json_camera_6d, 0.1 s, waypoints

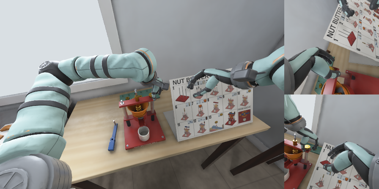R 183 -15 336, -41 62 67, -6 -75 66, 26, tips 13 20 105, 20 59 105, 6 59 105. L 66 4 429, 9 78 62, -47 58 -66, 33, tips 12 -16 105, 18 -62 106, 3 -63 105. Base. Head 28 29. Camera 1324, -9 -77 -63
{"right": {"position": [0.183, -0.015, 0.336], "rotation": [-0.911, -0.230, -0.342, -0.056, -0.753, 0.656], "gripper": 0.026, "thumb": [0.013, 0.020, 0.105], "index": [0.020, 0.059, 0.105], "middle": [0.006, 0.059, 0.105]}, "left": {"position": [0.066, 0.004, 0.429], "rotation": [0.876, 0.239, -0.419, -0.475, 0.581, -0.661], "gripper": 0.033, "thumb": [0.012, -0.016, 0.105], "index": [0.018, -0.062, 0.106], "middle": [0.003, -0.063, 0.105]}, "base": [0.000, 0.000, 0.000], "head": [0.489, 0.511]}

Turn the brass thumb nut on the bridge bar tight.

{"right": {"position": [0.182, -0.015, 0.336], "rotation": [-0.912, -0.226, -0.341, -0.059, -0.753, 0.655], "gripper": 0.026, "thumb": [0.013, 0.020, 0.105], "index": [0.020, 0.059, 0.105], "middle": [0.006, 0.058, 0.105]}, "left": {"position": [0.062, -0.002, 0.438], "rotation": [0.875, 0.235, -0.424, -0.476, 0.585, -0.657], "gripper": 0.033, "thumb": [0.013, -0.016, 0.105], "index": [0.017, -0.061, 0.105], "middle": [0.003, -0.062, 0.105]}, "base": [0.000, 0.000, 0.000], "head": [0.472, 0.514]}
